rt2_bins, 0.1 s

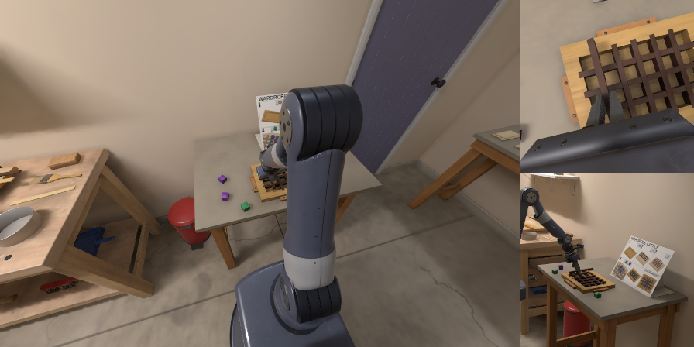R 513 -67 55, 39 -15 -91, -3 -99 14, 11. Base. Camera 17 130 653, 65 -20 -73, -29 -96 0

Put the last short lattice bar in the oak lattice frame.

0 128 128 127 128 128 128 255 128 128 128
